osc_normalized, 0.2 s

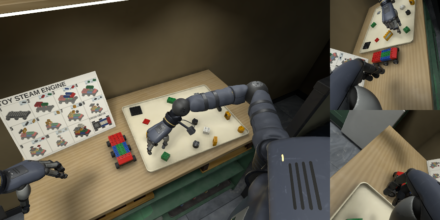R 465 -239 79, 5 6 -100, 51 85 8, 33, tips 15 14 124, 15 80 125, 7 43 74, -10 41 66, -22 39 59. L 614 131 254, 0 0 -100, 8 100 0, 96, tips 15 12 123, 21 -106 124, 4 -106 125, -13 -107 122, -28 -104 102. Base. Camera 216 192 818, 32 -63 -71, -89 -46 2

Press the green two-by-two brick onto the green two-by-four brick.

[-0.107, -0.074, -0.024, -0.060, 0.025, 0.395, 0.29, 0.000, 0.000, 0.000, 0.000, 0.000, 0.000, 0.000, 0.000, 0.000, 0.000, 0.000, 0.000, 0.000, 0.000, 0.000, 0.000, 0.000, 0.000, 0.000, 0.000, 0.000, -1.00, 0.000, 0.000, 0.000, 0.000, 0.000, 0.000, 0.000, 0.000, 0.000, 0.000, 0.000, 0.000, 0.000, 0.000, 0.000, 0.000, 0.000, 0.000]
